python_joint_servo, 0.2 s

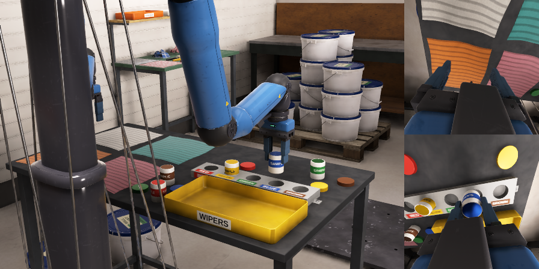R joints 0 9 96 0 -105 0, 489 -212 955, 0 0 -100, 1 -100 0, 45. L joints 45 21 87 0 -108 -45, 420 550 997, 0 0 -100, 0 -100 0, 94. Torso joints 821. Base. Camera -801 -909 1485, 76 58 -30, 60 -80 -3
right.servo_j([-0.009, 0.154, 1.677, 0.003, -1.829, 0.003])
right.gripper.move(0.045)
left.servo_j([0.779, 0.363, 1.518, 0.000, -1.881, -0.779])
left.gripper.move(0.094)
torso.move(0.821)
base.move(0.000, 0.000, 0.000)

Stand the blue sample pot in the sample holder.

right.servo_j([0.009, 0.115, 1.682, 0.000, -1.798, -0.016])
right.gripper.move(0.035)
left.servo_j([0.778, 0.363, 1.516, 0.000, -1.880, -0.778])
